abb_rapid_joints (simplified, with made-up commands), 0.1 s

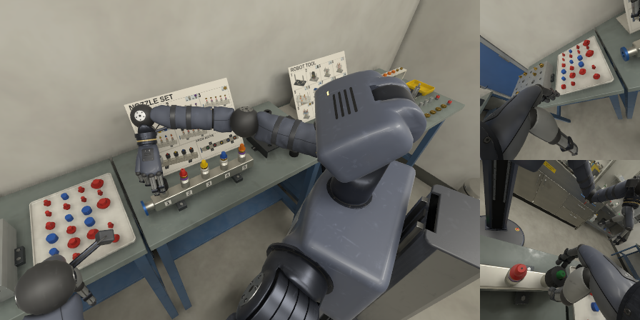R joints 88 -4 -79 35 118 -98 -93, 568 57 124, -1 1 -100, -71 71 1, 48, tips 15 15 124, 24 78 126, 6 79 125, -10 40 66, -21 39 60. L joints 23 65 4 121 63 -93 26, 471 390 167, 0 0 -100, -100 0 0, 96, tips 15 12 123, 21 -106 124, 4 -106 125, -13 -107 122, -28 -104 102. Torso joints 646. Base. Camera 56 359 761, 39 -60 -70, -83 -56 1
T_ROB_R: MoveAbsJ [87.9,-3.7,-79.4,35.0,117.7,-97.6,-92.8], v10, fine, tool0;
T_ROB_R: g_MoveTo 48.5;
T_ROB_R: Set_thumb [15.1,15.0,124.2];
T_ROB_R: Set_index [24.1,78.4,125.8];
T_ROB_R: Set_middle [6.4,78.5,125.5];
T_ROB_R: Set_ring [-9.9,40.2,65.6];
T_ROB_R: Set_little [-21.4,38.9,59.7];
T_ROB_L: MoveAbsJ [22.6,64.5,4.2,121.0,63.0,-93.3,26.0], v10, fine, tool0;
T_ROB_L: g_MoveTo 96.0;
T_ROB_L: Set_thumb [15.0,12.0,123.1];
T_ROB_L: Set_index [21.1,-105.6,124.2];
T_ROB_L: Set_middle [4.0,-106.2,125.3];
T_ROB_L: Set_ring [-12.6,-106.9,121.5];
T_ROB_L: Set_little [-28.2,-104.4,102.2];
Set_torso [645.6];
Set_base [0.0,0.0,0.0];

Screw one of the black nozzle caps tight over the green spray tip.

T_ROB_R: MoveAbsJ [89.7,-10.8,-82.6,21.8,118.5,-105.0,-106.0], v600, fine, tool0;
T_ROB_R: Set_thumb [15.3,15.6,124.2];
T_ROB_R: Set_index [24.1,78.3,125.9];
T_ROB_R: Set_middle [6.4,78.4,125.4];
T_ROB_R: Set_little [-21.3,38.6,58.9];
T_ROB_L: MoveAbsJ [22.3,64.4,4.2,121.0,62.9,-93.1,26.0], v20, fine, tool0;
Set_torso [647.8];
